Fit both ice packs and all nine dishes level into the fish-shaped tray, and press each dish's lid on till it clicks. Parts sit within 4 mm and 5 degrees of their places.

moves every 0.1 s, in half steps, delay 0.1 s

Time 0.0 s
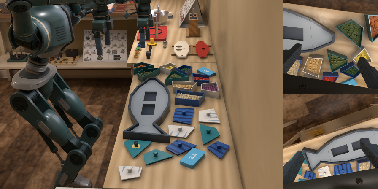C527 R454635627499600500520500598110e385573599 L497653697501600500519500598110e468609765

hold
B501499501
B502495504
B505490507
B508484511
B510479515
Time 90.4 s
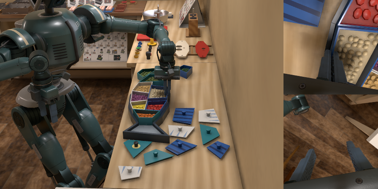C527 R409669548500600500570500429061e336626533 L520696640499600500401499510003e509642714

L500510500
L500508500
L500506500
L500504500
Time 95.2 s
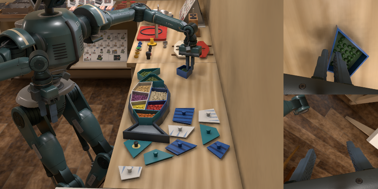C527 R409669548500600500570500429061e336626533 L555703722500600500410500544013e488631753

hold
hold
L500498500500500500488
hold
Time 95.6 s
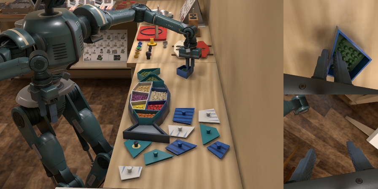C527 R409669548500600500570500429061e336626533 L555704722501600500410500544009e489631753

L500500500
hold
hold
hold
L497482497500498500500
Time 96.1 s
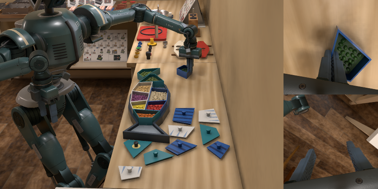C527 R409669548500600500570500429061e336626533 L555704722501600500410500544002e489631753

L492462488500496500500
L480446467500488500500
L466440441500482500500
L453446421500476500500
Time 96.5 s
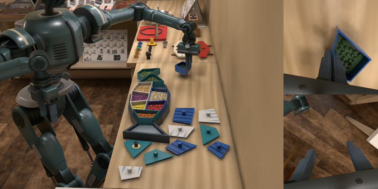C527 R409669548500600500570500429061e336626533 L550694715501600500407501537002e487629754

L446456411500472500500
L442466406499470501500
L440468402499468501500e522502482
L439470401500468503500e526502475
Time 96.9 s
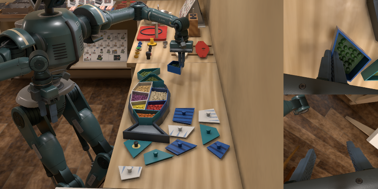C527 R409668548500600500570500429061e336626533 L538686696501600500401501516002e489629752

L439472404501468501500
L439480404500468500500
L443486408499470501500
L453502424499476501500
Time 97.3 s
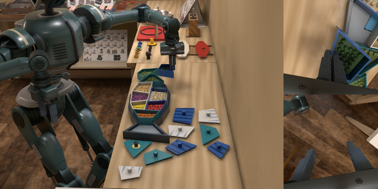C527 R409669548500600500570500429061e336626533 L526682675501600500400501493002e497631744

L465518442500482500500
L478530465500488500500
L489530486499494501500
L496518496
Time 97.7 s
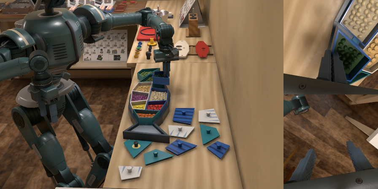C527 R409669547500600500570500429061e336626533 L520687667501600501401501483002e500634738

hold
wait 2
L501500501
L501504501
L501508501
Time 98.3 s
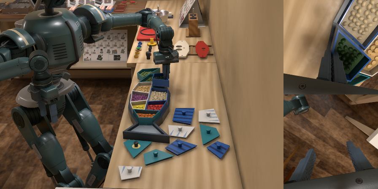C527 R409669548500600500570500429061e336626533 L521688666500600500401500483002e500635738

L501510501
L500510500
L500512500
L497512500
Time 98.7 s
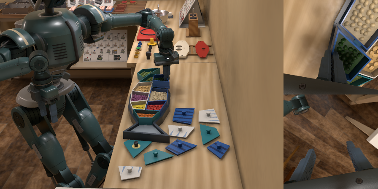C527 R409669548500600500570500429061e336626533 L521690667500600500401501483002e500635738

L496510498
L494508500
L494510500
L496510501
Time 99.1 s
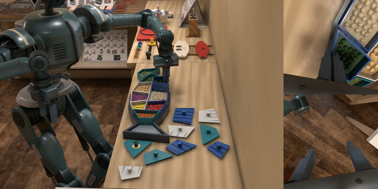C527 R409669548500600500570500429061e336626533 L520692667500600500401501483002e500636739

L497510500
L497510500
L497510500
L500510500
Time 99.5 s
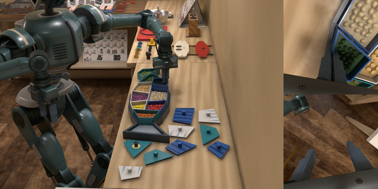C527 R409669548500600500570500429061e336626533 L519695667500600500401500483002e499637739

L500510500
L501510501
L501510501
L501510501
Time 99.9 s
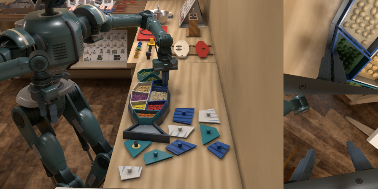C527 R409669548500600500570500429061e336626533 L519697667501600500401501483002e499637739

L500506500
L500504500
L500504500
L500506500
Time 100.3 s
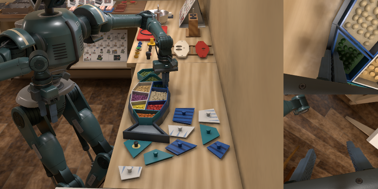C527 R409669548500600500570500429061e336626533 L520699667500600500401500483002e499638739

L500508500
L500500500
hold
hold
hold
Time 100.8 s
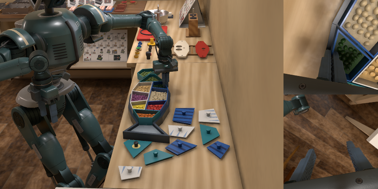C527 R409669548500600500570500429061e336626533 L520699667500600500401500483002e499638739

hold
hold
L500500500500500500510
hold
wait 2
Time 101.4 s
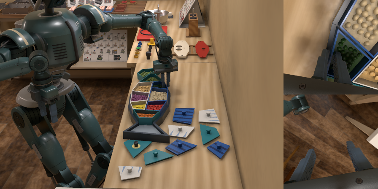C527 R409669548500600500570500429061e336626533 L520699667500600500401500483012e499638739

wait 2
L500478500
L498454504500502500500
L491442525500512500500
L482448550500526500500
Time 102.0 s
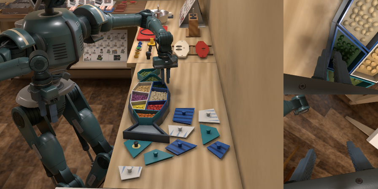C527 R409669547500600500570500429061e336626533 L519691669500600500401500487012e498635741

L471474583500542500500
L462504608500554500500
L456520622500560500500
L456522622500562500500
